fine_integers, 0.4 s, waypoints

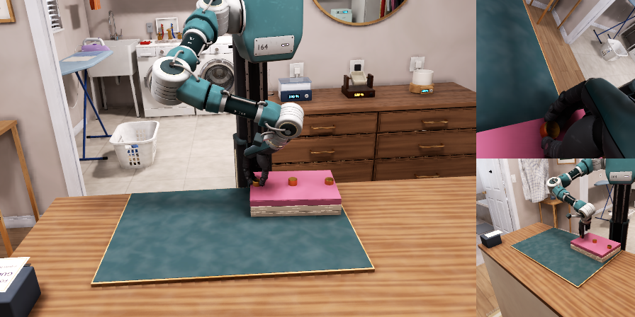R 364 -133 961, 0 0 -100, -86 -50 0, 17, tips 15 30 124, 25 61 125, 6 62 125, -10 40 60, -21 40 54. Base. Camera 1405 -462 1495, -89 24 -39, 27 96 -4
36373,-13289,96099,-27226,15641,-30,1686,1495,2987,12389,2460,6126,12548,649,6220,12488,-965,3991,6043,-2125,3972,5443,0,0,0

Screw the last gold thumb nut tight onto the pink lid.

36426,-13305,96149,-20976,23398,19,178,1594,4265,12008,2300,5341,12288,624,5637,12278,-965,4091,5743,-2125,4073,5243,-11,4,0
